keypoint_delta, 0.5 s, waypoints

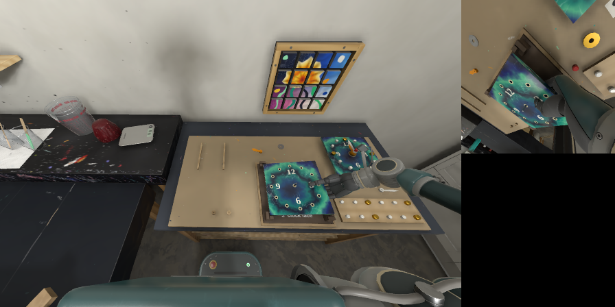R 310 552 252, -98 21 -1, 20 97 12, 3, tips 16 53 120, 21 72 125, 3 71 125, -13 70 121, -28 69 109. Base. Head 0 54. Camera 1441, 0 81 59, 100 0 0

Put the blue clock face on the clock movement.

R499500500501513501501504499t500522486i500479494m501490497r500495499l500500500 E500500
